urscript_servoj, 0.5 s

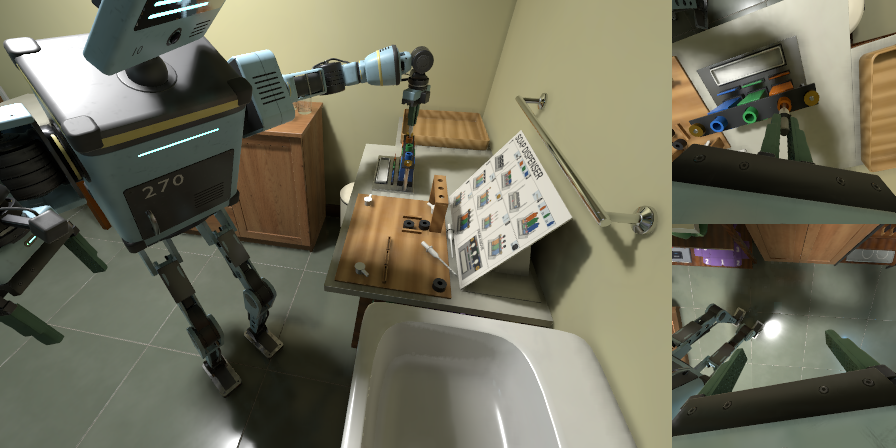R joints 121 70 -68 134 -73 99 -162, 363 -273 296, 10 12 -99, 75 -66 -1, 110. L joints -36 75 80 65 77 -101 -38, 226 801 194, -1 0 -100, -5 100 0, 11. Torso joints 398. Base. Camera 823 -210 657, -54 54 -64, 72 70 -1
servoj([2.1166, 1.2237, -1.1800, 2.3382, -1.2731, 1.7216, -2.8319]) # right
rq_move(0) # right
servoj([-0.6306, 1.3108, 1.3943, 1.1344, 1.3415, -1.7685, -0.6580]) # left
rq_move(230) # left
set_torso([0.398])
set_base([0.000, 0.000, 0.0000])

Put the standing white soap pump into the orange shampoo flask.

servoj([-0.6269, 1.3020, 1.3541, 1.1376, 1.3561, -1.7321, -0.6557]) # left
rq_move(239) # left
set_base([0.000, 0.000, -0.0001])
